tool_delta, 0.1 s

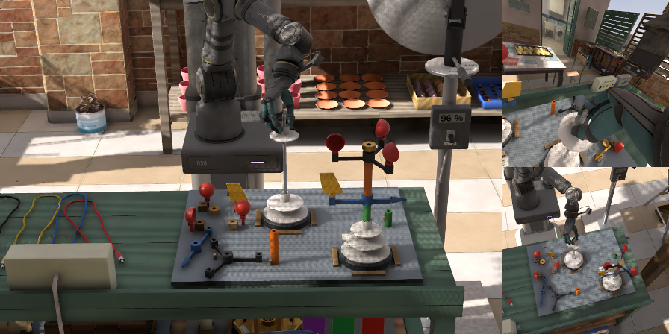R 50 772 1752, 24 89 -39, -84 -1 -55, 17, tips 13 23 105, 18 52 105, 3 53 105. Base. Camera 1891, -1 45 89, 100 3 0

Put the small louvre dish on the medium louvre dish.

R472499555500500500485t501508498i500495499m500496499 B500500500
